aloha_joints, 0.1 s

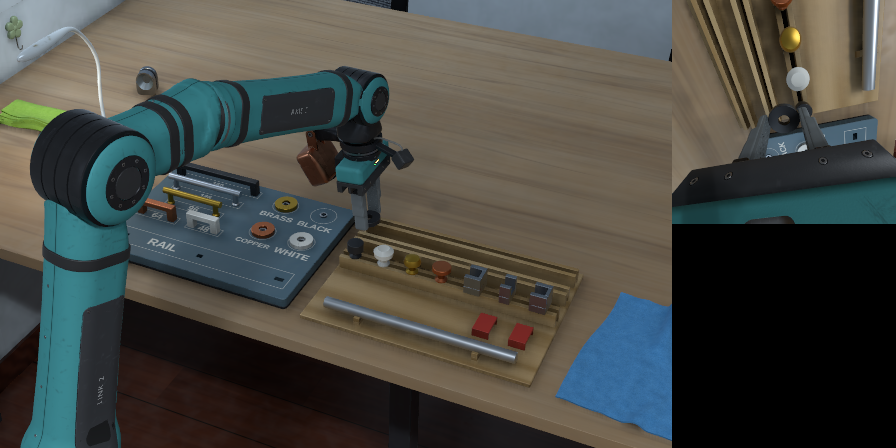R joints 21 10 100 -5 69 -100, 692 -261 851, -2 -9 -100, -99 16 0, 41. Camera -801 -661 1935, 78 24 -58, 28 -96 -2
[0.364, 0.169, 1.744, -0.093, 1.211, -1.737, 0.37]

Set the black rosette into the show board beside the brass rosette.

[0.260, 0.206, 1.699, -0.130, 1.227, -1.622, 0.28]
